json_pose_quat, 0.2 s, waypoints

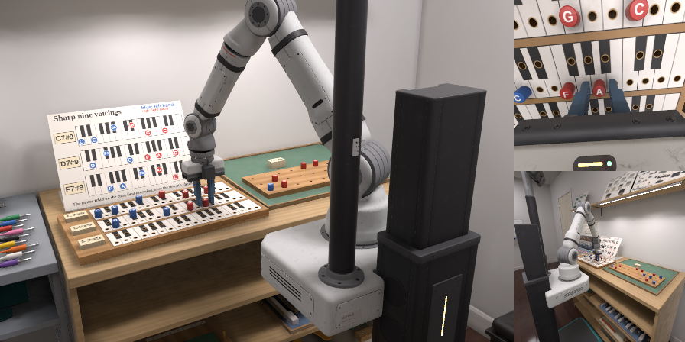R 481 204 41, -1 0 -100, 3 -100 0, 27. Base. Camera -757 701 586, 83 -45 -33, -48 -88 -2
{"arm": {"position": [0.481, 0.204, 0.041], "rotation": [0.001, 1.000, 0.016, -0.004], "gripper": 0.027}, "base": [0.000, 0.000, 0.000]}

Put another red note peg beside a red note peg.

{"arm": {"position": [0.481, 0.204, 0.052]}, "base": [0.000, 0.000, -0.001]}
